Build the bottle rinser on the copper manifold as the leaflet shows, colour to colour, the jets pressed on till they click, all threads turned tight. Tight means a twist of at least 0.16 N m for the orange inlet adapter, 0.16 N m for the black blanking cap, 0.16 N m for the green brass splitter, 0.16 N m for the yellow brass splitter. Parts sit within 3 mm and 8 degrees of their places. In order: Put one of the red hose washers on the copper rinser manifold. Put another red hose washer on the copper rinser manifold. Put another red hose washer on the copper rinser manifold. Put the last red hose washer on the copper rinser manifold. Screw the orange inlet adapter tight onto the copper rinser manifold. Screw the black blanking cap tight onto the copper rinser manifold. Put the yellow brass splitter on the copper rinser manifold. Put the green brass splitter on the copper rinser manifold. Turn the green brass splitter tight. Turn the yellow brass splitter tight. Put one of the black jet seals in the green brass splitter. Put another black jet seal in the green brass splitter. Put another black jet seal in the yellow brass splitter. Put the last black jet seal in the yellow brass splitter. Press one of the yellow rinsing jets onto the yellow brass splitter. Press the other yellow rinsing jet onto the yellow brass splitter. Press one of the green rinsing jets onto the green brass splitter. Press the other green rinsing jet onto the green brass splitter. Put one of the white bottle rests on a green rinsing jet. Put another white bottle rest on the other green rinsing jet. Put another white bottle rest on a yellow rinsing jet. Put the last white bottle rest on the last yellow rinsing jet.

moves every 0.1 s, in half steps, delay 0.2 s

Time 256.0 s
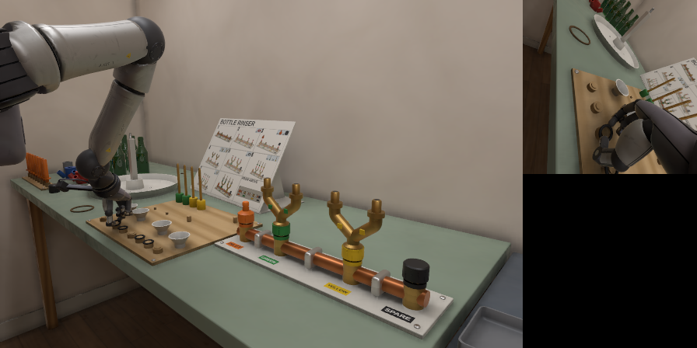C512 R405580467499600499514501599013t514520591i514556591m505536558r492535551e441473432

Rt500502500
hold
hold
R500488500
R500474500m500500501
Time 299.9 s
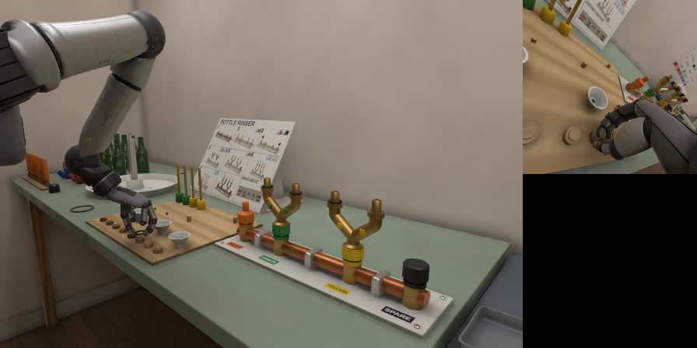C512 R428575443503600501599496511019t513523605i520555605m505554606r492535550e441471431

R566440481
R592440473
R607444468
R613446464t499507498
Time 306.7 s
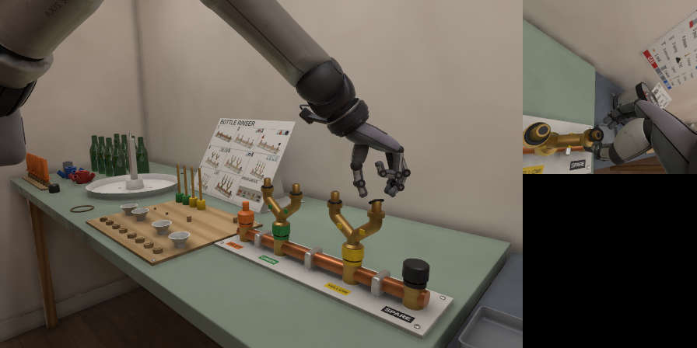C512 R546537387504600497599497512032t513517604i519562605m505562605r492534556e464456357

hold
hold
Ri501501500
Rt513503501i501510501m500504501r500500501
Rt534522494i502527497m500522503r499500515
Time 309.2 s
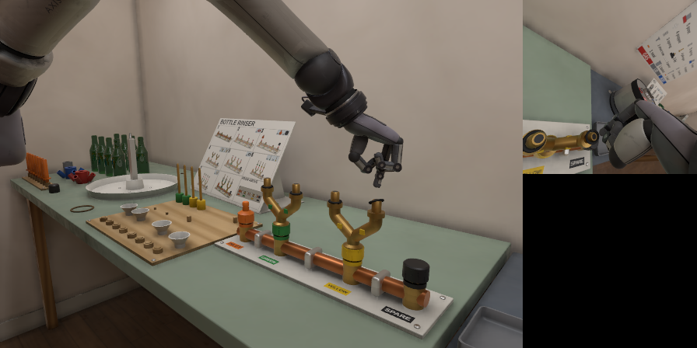C512 R546535387503600497600497502000t518537568i514540605m505537563r491534555e463453359

R496490506504546502500
R494490506504546502500e501492548
R494492506502544500500e501496546
R494494506502542500500e503500540
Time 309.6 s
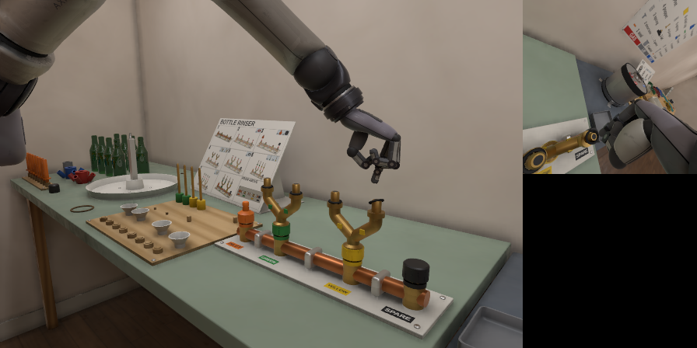C512 R545534388500600499597499475000t518537568i515539604m505537563r491534555e463451366

R496500504502534500500
R498502502502524500500
hold
hold
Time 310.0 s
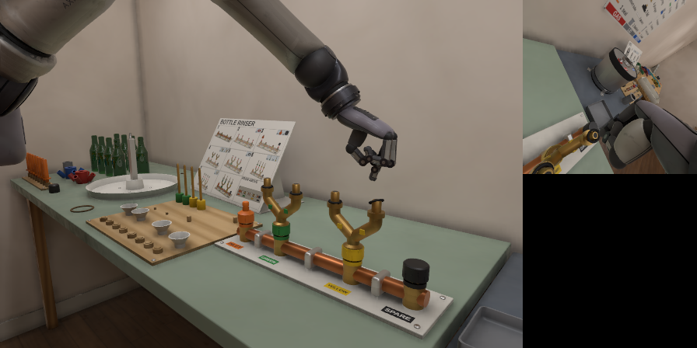C512 R545533389500600500588500452000t518537568i515539604m505537563r491534555e463451373

R496498500500502500500
hold
hold
hold
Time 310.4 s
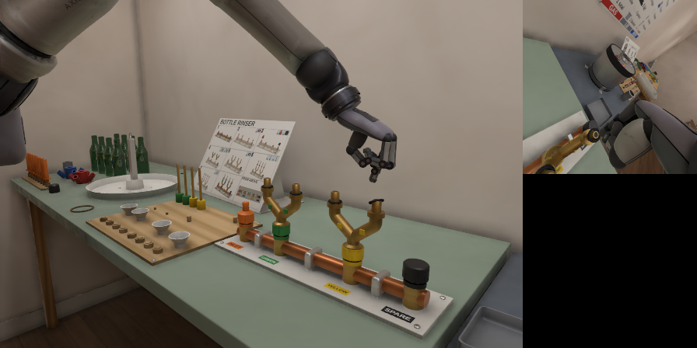C512 R545534389500600500586500449000t518537568i515539604m505537563r491534555e464451374

hold
hold
R498496500
hold
hold
R498498500
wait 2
R498510500
R498520500
R498526500
R498524502
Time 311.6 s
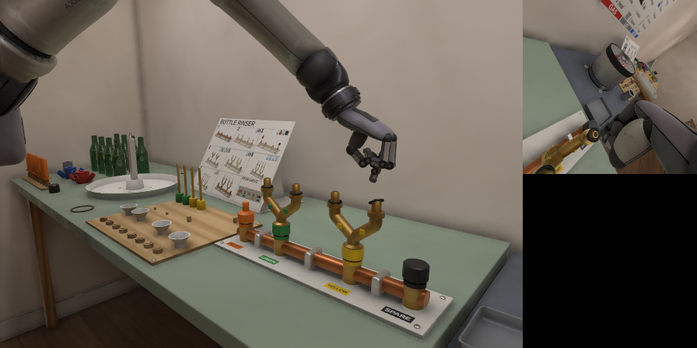C512 R545534388500600500586500449000t518537568i515539604m505537563r491534555e464452374

R498520502
R498514500
R498508500
hold
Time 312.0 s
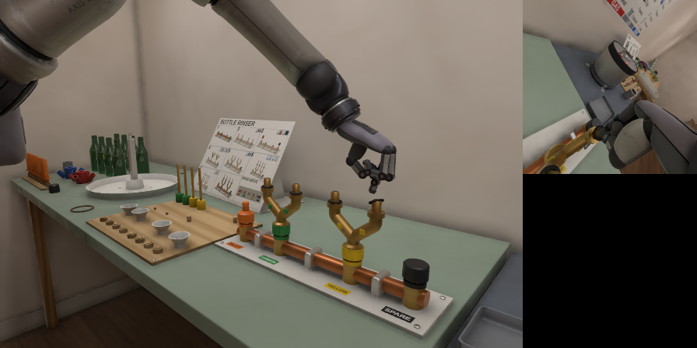C512 R545539388500600500586500449000t518537568i515539604m505537563r491534555e465454375

R498500496
R500498490
R502498484
R502498482
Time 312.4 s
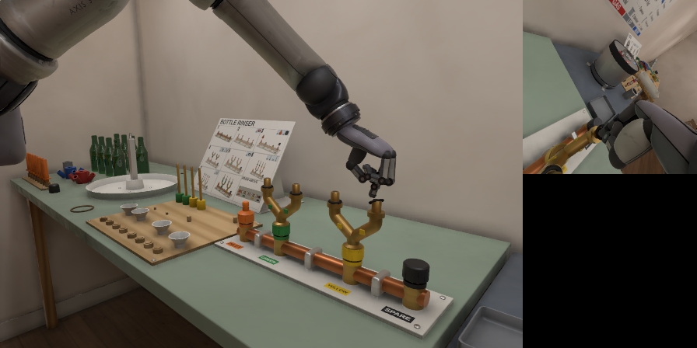C512 R545540388500600500586500449000t518537568i515539604m505537563r491534555e466454376

R502498484
R502498488
R500500488
R500502488
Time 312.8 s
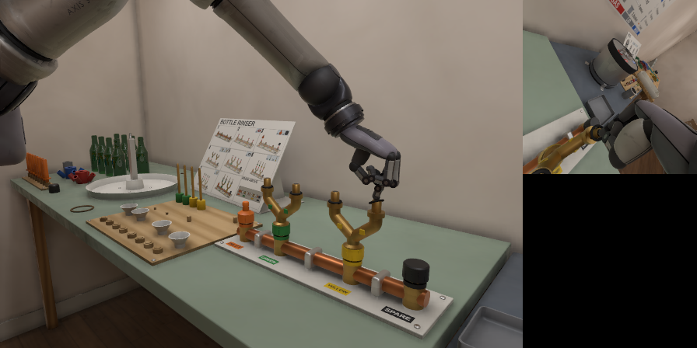C512 R545540385500600500586500449000t518537568i515538604m505537563r491534555e466455374

R500508490
R500510494
R498518496
R498520500
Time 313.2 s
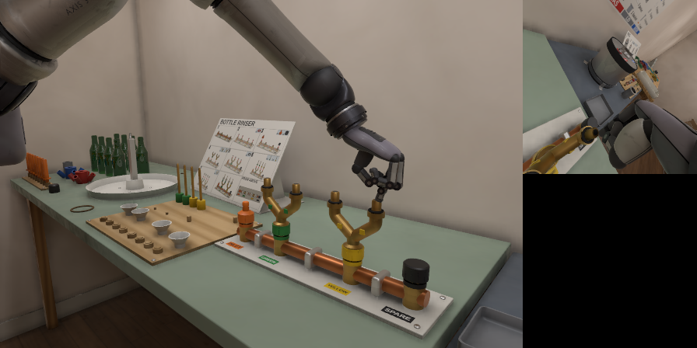C512 R546541383500600500586500449000t518537568i515538604m505537563r491534555e466455372

R498518500
R498506502
R498490500
R498478498i500502501e494490500
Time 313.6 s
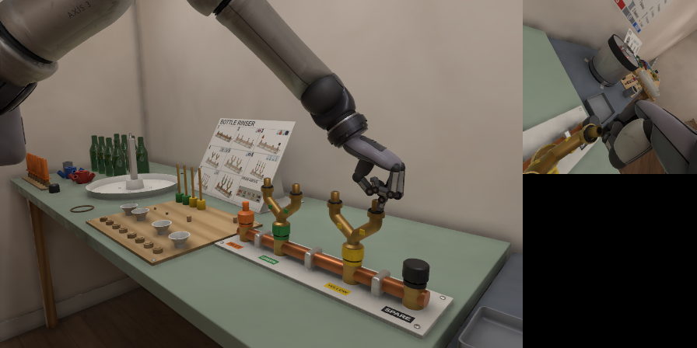C512 R546544383500600500586500449000t518537568i515539604m505537563r491534555e467457373

R498462498
R498452500
R496460500
hold
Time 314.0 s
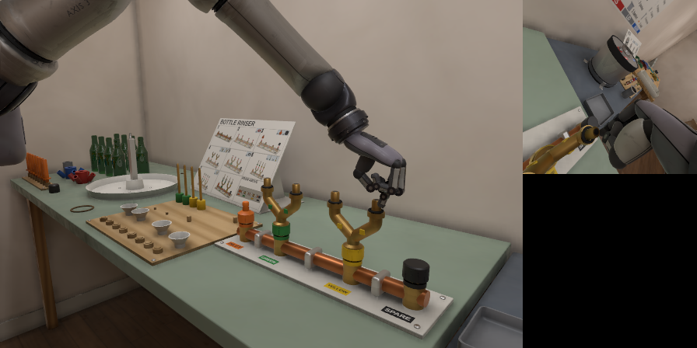C512 R546542382500600500586500449000t518537568i515540605m505537563r491534555e466455373

hold
hold
R500478502
R498462502
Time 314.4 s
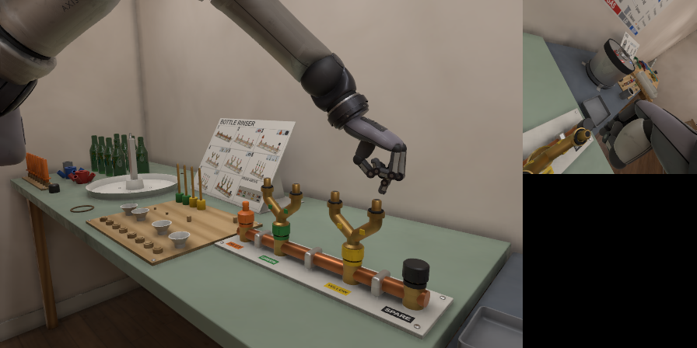C512 R546537382500600500586500449000t518537568i515541605m505537563r491534555e465453371

R498464500
R496480500
hold
hold
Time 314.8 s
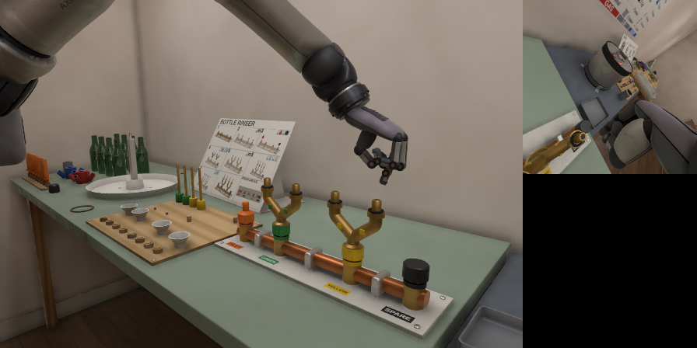C512 R546532382500600500586500449000t518537568i515541605m505537563r491534555e464452370

hold
Rt500500501i499502500
Rt499499514i499514503m500501509
Rt497484532i501528504m499510527
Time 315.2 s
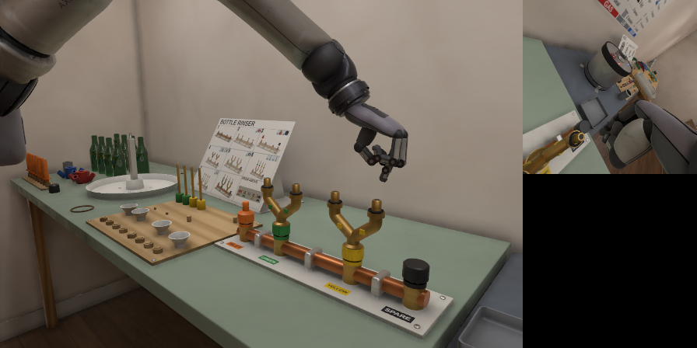C512 R546532382500600500586500449000t518537568i515541605m505537563r491534555e463451370

Rt496464534i504540500m499535539
Rt496456521m500546532
Rt498467507i505523496m501542516
Rt499482499m501524502
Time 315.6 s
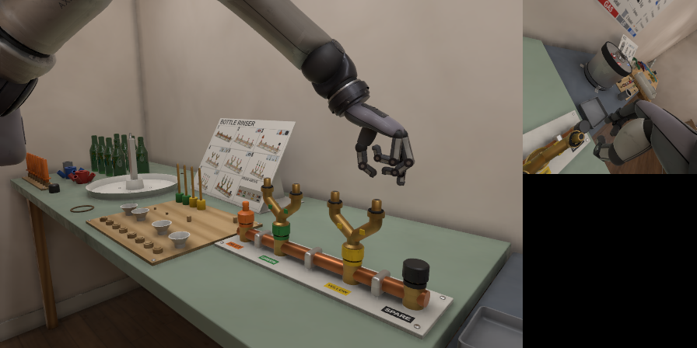C512 R546532382500600500586500449036t514516602i516573608m504555598r491534555e463451370

Rm501511499
hold
hold
R490498514500496500500t500508501i500489501m500490500
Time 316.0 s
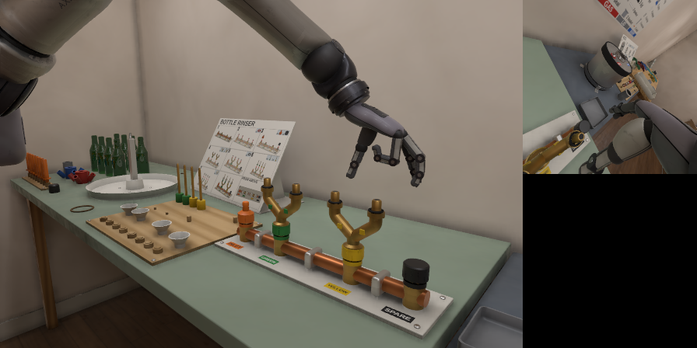C512 R546532382500600500586500449081t513490604i520589604m505589605r491534555e463451370

R477498532500494498500t500511501i500486501m500487500
R459498559502488498500t500514500i500487500m500487500
R443498581504482498500t500512500i500489500m500488500e475466534
R432500597504474498500t500512500i500489500m500488500
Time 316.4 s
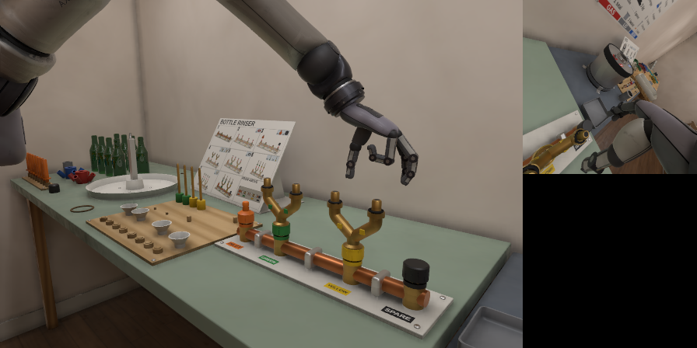C512 R544532386500600501587500451067t513499605i520577605m505579605r491534555e463450371

R426502603506470498500t500504500i500498500m500498500
R424506605506466498500t500508500i500497500m500498500r500500498
R424508605508464498500t500501500m500499500r500500501
R426510607508460498500t500504500i500496500m500496500r501500500e471480544
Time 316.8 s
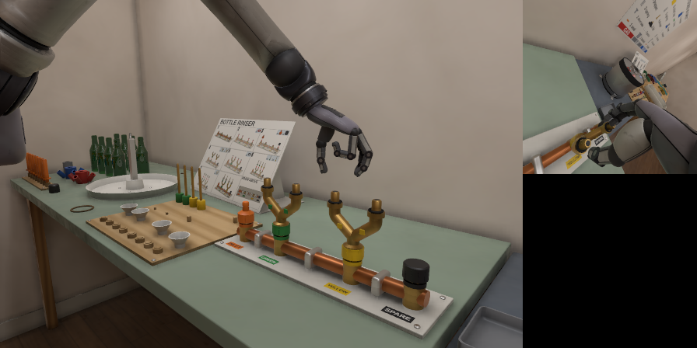C512 R533532403502600503594500465047t513510604i520568605m505570605r491534555e458444377

R426512607508458500500r500500501e471484548
R426514603508458500500t500503500m500499500e475488546
R426514601508458500500t500507499i500496499m500497499r500500498e477492542
R428516597510458500500t500501500i500499500m500499500r500500501e483498538
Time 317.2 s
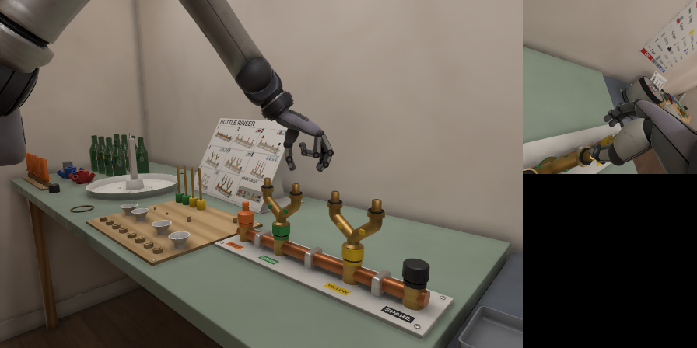C512 R520534422501600508599500489040t513514604i520565605m505567605r492534555e453440385

R430518595510458502500t500499500m500498500r500500501
R432518595510456502500r500500501
R432520595508456502500t500498500i500501500
R435522593508456502500
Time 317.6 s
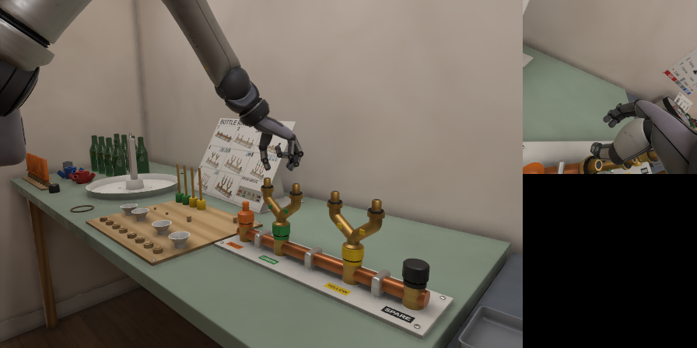C512 R507538440498599514599500516036t513516604i520564605m505565605r492534556e449439392

R435524593508458504500
R434524595510458504500
R432526597510458504500
R430530599508458504500
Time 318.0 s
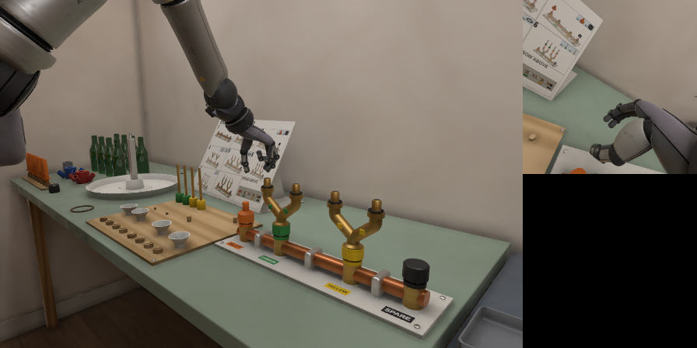C512 R496542457492598517591500541038t513514604i520565605m505564605r492534555e452443395

R428534599508458504500
R426536601506458506500
R426540599506460506500
R426544597506462506500
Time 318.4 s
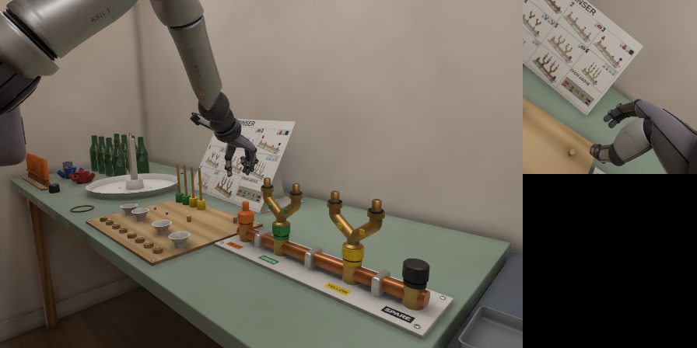C512 R483548475485597518577500564038t513514604i520565605m505564605r492534555e456450401

R426548595506466504500
R431552587506472504500
R433556577504476504500
R445550557504482502500
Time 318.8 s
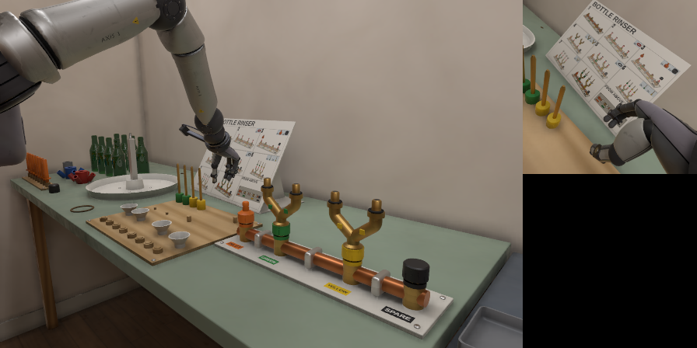C512 R470556492477596517560500580038t513514604i520565605m505564605r492534555e456460412

R461540537502488502500
R480522518
hold
hold
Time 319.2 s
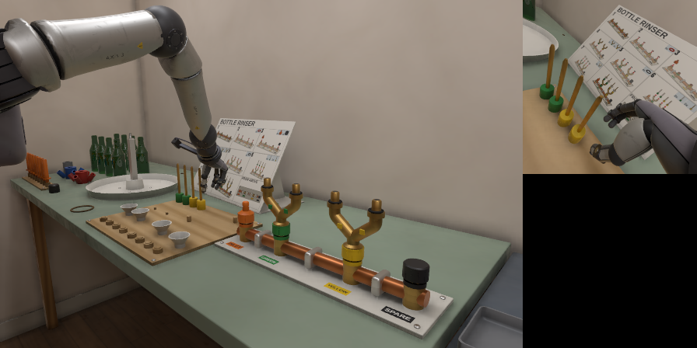C512 R461565502474595515552500586038t513514604i520565605m505564605r492534555e454471421

R498498500
hold
R496500500
R490510504
R482522508
R474534514
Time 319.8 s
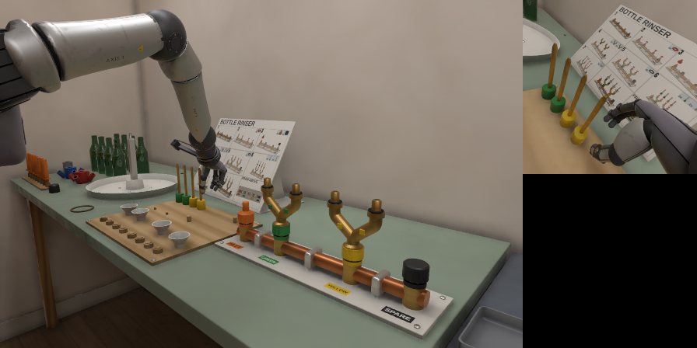C512 R461566502473595516551500586038t513514604i520565605m505564605r492534555e453472422

R470542516
R472540516
R478530512e504538506
R486518506e508526498
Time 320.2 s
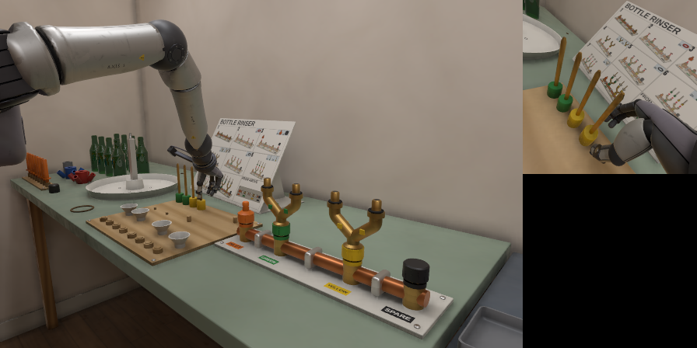C512 R457571504473595515551500586038t513514604i520565605m505564605r492534555e453477424

Re506512496
hold
hold
hold
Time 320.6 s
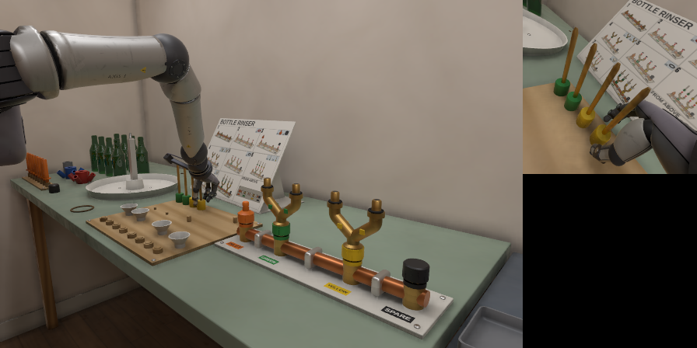C512 R454575506473595516551500586038t513514604i520565605m505564605r492534555e454482425

Rt500504500i500496500m500496500
Rt500505500i500495500
Ri500495500m500496500
Rt500504500i500495500m500496500
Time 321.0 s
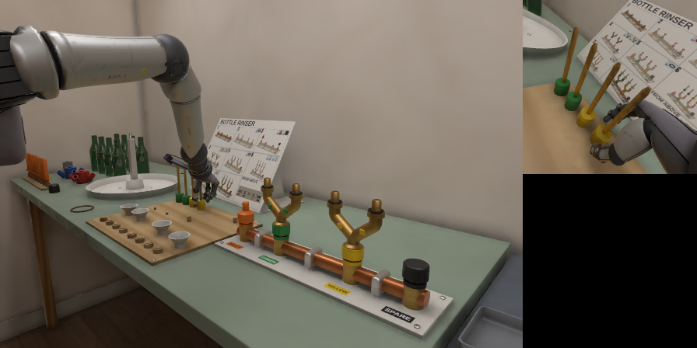C512 R454575506474595516551500586034t513516604i520563605m505562605r492534555e454482425

Rt500504500i500495500m500496500
Ri500495500m500496500
Rt500504500i500495500m500496500
Rt500499500i500501500m500496500
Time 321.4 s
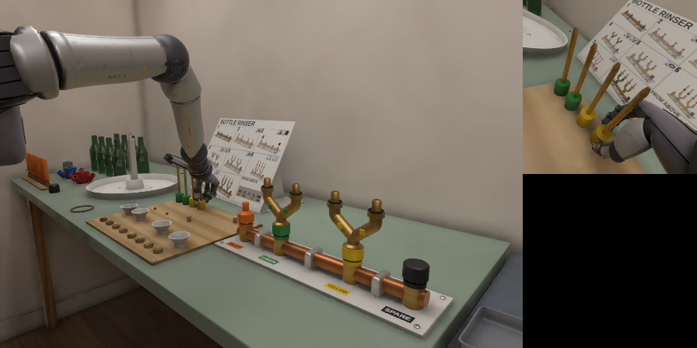C512 R454575506473595516551500586024t513520604i520557605m505558605r492534555e454482425

Rt500505499i499497499m500499499
Rt501517495i499491497m500494497r500500498
Rt503528490i498486495m499490495
Rt502522493i499489497m500491497r500500497
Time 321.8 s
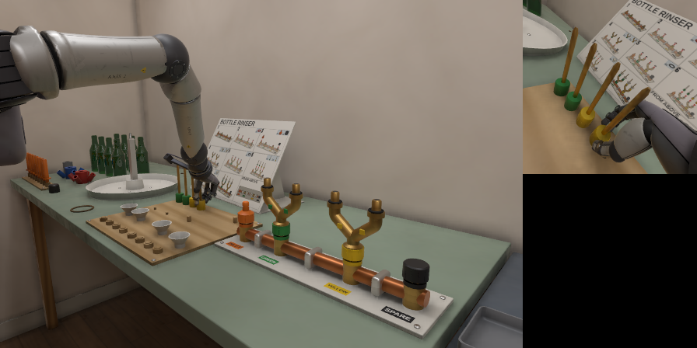C512 R454575506473595516551500586023t513521604i520556605m505556605r492534555e454482425

Ri498488497m500491497
Rt502521493m500490497r500500498
Rt503522492i498487496r500500498
Rt503523492m499490496r500500498
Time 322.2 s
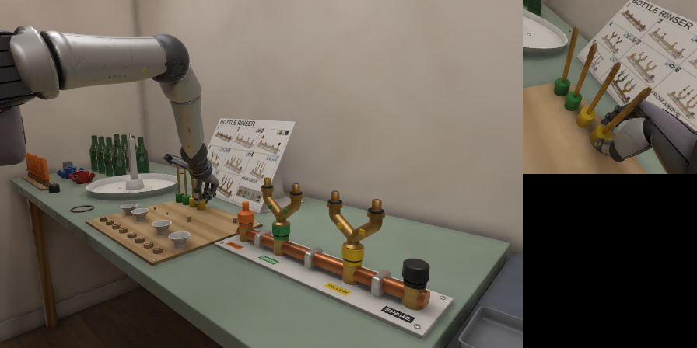C512 R454575506473595516551500586020t512523604i520555605m505555605r492534552e454482425

Rr500500498
Rt503524491m500489495r500500498
R498496500i498487495r500501498
R498486500t503525490i497486495r500501498
